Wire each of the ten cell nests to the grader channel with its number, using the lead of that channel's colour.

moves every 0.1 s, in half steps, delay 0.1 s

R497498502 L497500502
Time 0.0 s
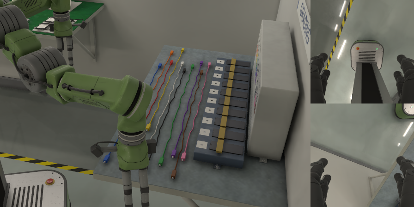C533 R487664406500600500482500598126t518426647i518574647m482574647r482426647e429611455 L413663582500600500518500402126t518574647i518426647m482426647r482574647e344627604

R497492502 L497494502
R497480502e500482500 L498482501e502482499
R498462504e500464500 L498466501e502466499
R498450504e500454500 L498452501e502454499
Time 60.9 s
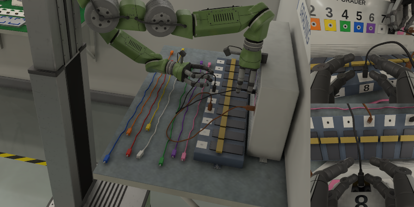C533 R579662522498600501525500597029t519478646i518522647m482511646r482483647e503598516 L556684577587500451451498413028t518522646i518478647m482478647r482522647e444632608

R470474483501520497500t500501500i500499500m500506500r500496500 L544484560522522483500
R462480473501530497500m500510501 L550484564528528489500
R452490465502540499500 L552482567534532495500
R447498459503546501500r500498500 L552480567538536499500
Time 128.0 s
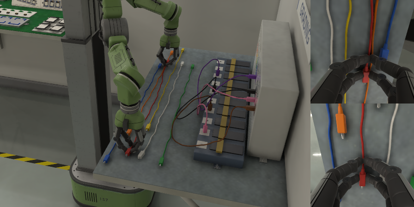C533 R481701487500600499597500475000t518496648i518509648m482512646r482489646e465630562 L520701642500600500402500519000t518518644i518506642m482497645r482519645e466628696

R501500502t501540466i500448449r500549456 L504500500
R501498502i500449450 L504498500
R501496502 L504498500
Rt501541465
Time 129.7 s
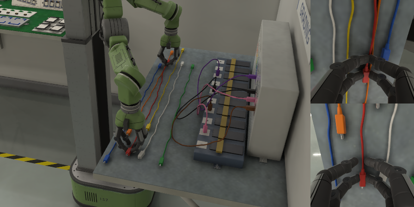C533 R482701488500600499597500475016t519483647i518515646m482511645r482490645e465630563 L520701642500600500402500519000t518516644i518507642m482497645r482519646e466627696

hold
hold
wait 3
Lt500504503i500512490
Li500487503
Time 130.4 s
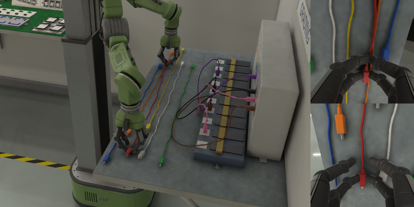C533 R482701488500600499597500475023t519481647i518520647m482511645r482490645e465630563 L520701642500600500402500519000t518516644i518507642m482497645r482519646e466627696

hold
Li500485504
Li500483504
Li500485503
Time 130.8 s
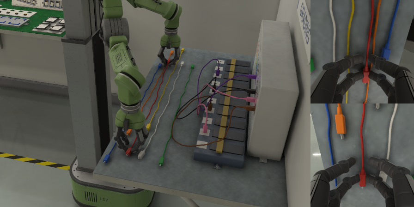C533 R482701488500600499597500475023t519481647i518520647m482511645r482490645e465630563 L520701642500600500402500519009t518518646i518494644m482497645r482519645e466627696

Li500489502
hold
hold
R499492503 L498494501
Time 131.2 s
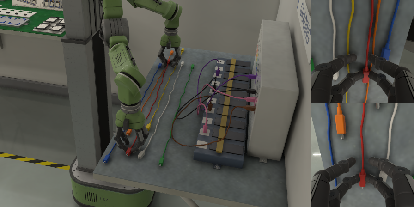C533 R482701488500600499597500475023t519481647i518520647m482511645r482490645e465630563 L520701642500600500402500519021t518518646i518481647m482497645r482519645e466627696

R500484504499500498500 L497486499
R506472506495498499500 L501474495496498498500
R513460506492496498500 L509462492491496496500e490498503
R529448507488492495500 L524450489483492494500e483498498
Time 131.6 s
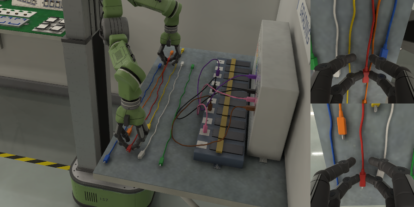C533 R482697488500600497597499476023t519481647i518520647m482511645r482490645e465630565 L521697641501600499402502518023t518520647i518481647m482497645r482519645e466627696

R543440503484488496500 L539442484475486493500e479498491
R561436498484482496500 L557436479467480491500
R578434492484478493500 L574436476462478490500
R590434488484478493500 L586436474458480487500
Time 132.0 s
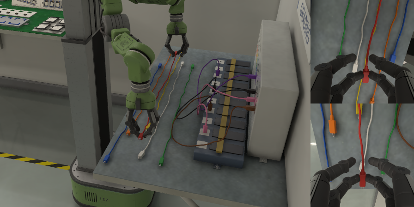C533 R493684488505599486599493487023t519481647i518520647m482511645r482490645e465629569 L531684636508597479401510505023t518520647i518481647m482497645r482519645e462626694

R596434487486478492500 L593436470458484483500
R598438486489478493500 L596440471461490481500
R600442485490478494500 L596444471464494481500
R604448485493478495500 L601450470464496481500
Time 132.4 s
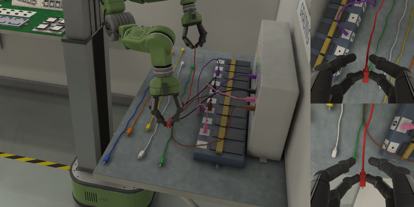C533 R514670485513597478599488504023t519481647i518520647m482511645r482490645e469626566 L551671629523585453403521491023t518520647i518481647m482497645r482519645e464628686

R606452484494480494500 L602458469464498481500
R605460486497480495500 L601466470468500484500
R601468495499480498500 L596472471471500485500
R591474515500482500500 L578480476470502487500
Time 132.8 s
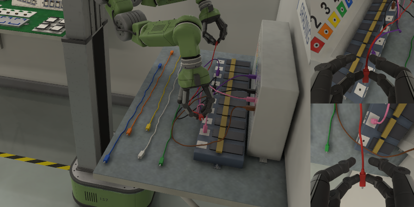C533 R538661482519595477597486520023t519481647i518520647m482511645r482490645e479621557 L574661622533568434406530484023t518520647i518481647m482497645r482519645e477631680

R576478540500482500500 L557486483472502491500
R556484567499480498500 L534494492471498493500
R542490591498478497500 L515500498472496495500
R534494607498476497500e490520547 L500506504472496495500e498504501
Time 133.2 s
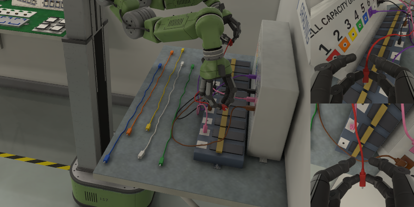C533 R553658492521595479593486533023t519481647i518520647m482511645r482490645e486618556 L586659618537550422408531477023t518520647i518481647m482497645r482519645e486633678

R530498614501474497500e487520546 L492508507475496496500
R530500617502472499500 L491510505475492496500
R530502617500472500500 L492508502473492497500
R530502617501472502500 L492508502476492498500
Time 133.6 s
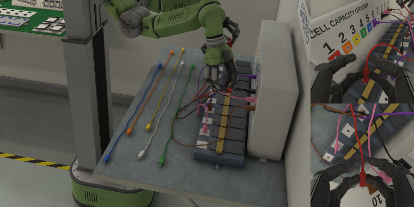C533 R560657516526595483585485551023t519481647i518520647m482511645r482490645e483622566 L585660619541533415410529467023t518520647i518481647m482497645r482519645e483634678

R530500617503470501500 L493508504476490498500
R528500618503470501500 L491508505477488499500
R528500618501468502500 L491508505478488498500
R528500618502468503500 L490508503480490497500
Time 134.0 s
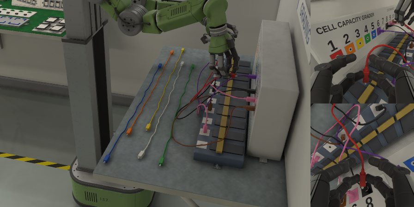C533 R567658542528595489572486568023t519481647i518520647m482511645r482490645e481623574 L584661619548518414413523456023t518520647i518481647m482497645r482519645e479636679

R530498617502468503500 L492508502480490497500
R531500616502468503500 L492508502481488499500
R531500616502468503500 L492508502482486501500
R530498617503470505500e531498522 L492508502484486500500e489500501
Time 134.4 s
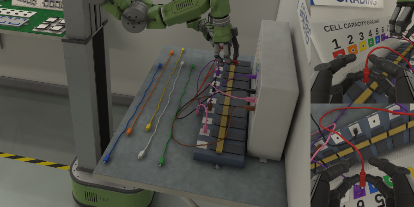C533 R573658567527596496554488583023t519481647i518520647m482511645r482490645e483622579 L583663620556506417418517446023t518520647i518481647m482497645r482519645e475637679

R529500615503470505500e523498512 L492508502486488499500e486504503
R530500614503470505500e543488526 L490506503487488501500e492504502
R531500611500472509500 L489510504488488502500
R537502601500476512500 L486518503490488506500
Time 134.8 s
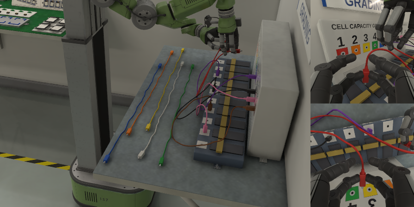C533 R579658592523597502535490593023t519481647i518520647m482511645r482490645e490620584 L582664621563497423423510437023t518520647i518481647m482497645r482519645e472637680

R540508586500480516500 L484528504491488508500
R544512569499484519500 L482536505493488508500
R542514554499488519500 L481542506497490511500
R538514538497494520500 L481540506499492510500
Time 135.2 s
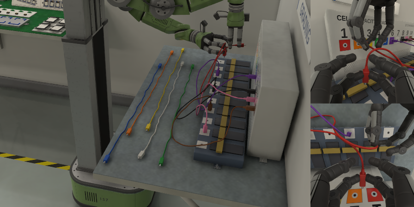C533 R588661610510600503523495597023t519481647i518520647m482511645r482490645e505613591 L579672622570497429429502430023t518520647i518481647m482497645r482519645e469637681

R532510523497496520500 L482532505500494509500
R519504512498498513500 L488522502
R507502505499500505500 L491512500499500503500
R501500502499500503500
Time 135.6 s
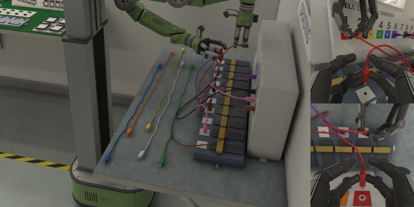C533 R594663615497600501521500598023t519481647i518520647m482511645r482490645e520603596 L576678623573501431431498427023t518520647i518481647m482497645r482519645e467637683

hold
hold
hold
L500498500
hold
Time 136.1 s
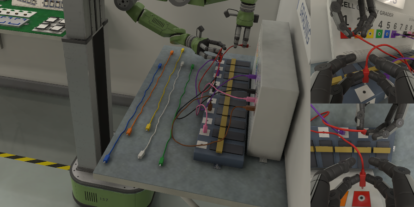C533 R594663615496600500521500598023t519481647i518520647m482511645r482490645e521602597 L576678623572501431431497428023t518520647i518481647m482497645r482519645e467637683

R498500497
R497500495
hold
hold
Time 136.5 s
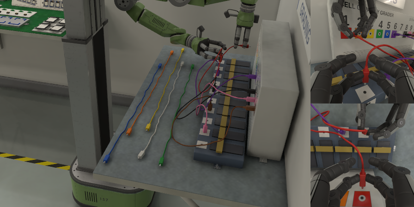C533 R594663615496600500521500598023t519481647i518520647m482511645r482490645e521602597 L576678623572501431431497428023t518520647i518481647m482497645r482519645e467637682

hold
L497508499
L496518498
L496522498
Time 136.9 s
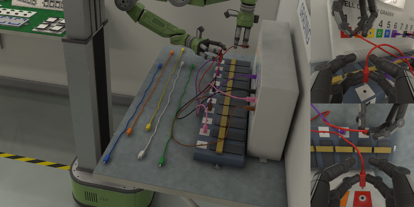C533 R594663614496600500521500598023t519481647i518520647m482511645r482490645e521602596 L576680623572501431431497428023t518520647i518481647m482497645r482519645e467637682

L496520498
L499516498
L497516499501500502500
L497512499
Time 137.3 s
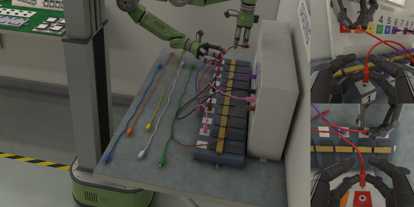C533 R594663614496600500521500598023t519481647i518520647m482511645r482490645e521602596 L576684623572501431431497428023t518520647i518481647m482497645r482519645e469638682

L496512500501500502500
L496514500503500501500
L496516500504500502500
L494520501
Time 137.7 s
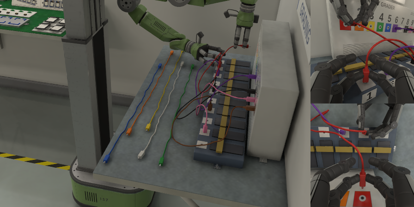C533 R594663615496600500521500598023t519481647i518520647m482511645r482490645e521602596 L576686623572502431431497428023t518520647i518481647m482497645r482519645e471639682

L495522503
L496518500
L496514500
hold
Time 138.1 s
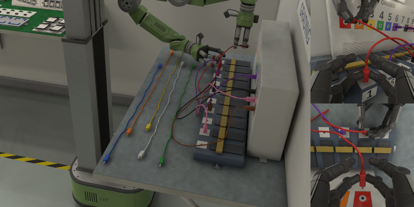C533 R594663614496600500521500598023t519481647i518520647m482511645r482490645e521602596 L576687623572502431431497428023t518520647i518481647m482497645r482519645e472639681

L496512500
L496506500501498502500
L496498500500500500500
L497496499499500498500
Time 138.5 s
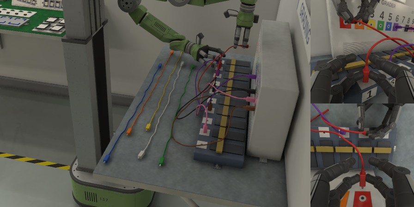C533 R594663614496600500521500598023t519481647i518520647m482511645r482490645e521602596 L576687623573502431431497427023t518520647i518481647m482497645r482519645e471639681

hold
hold
hold
hold
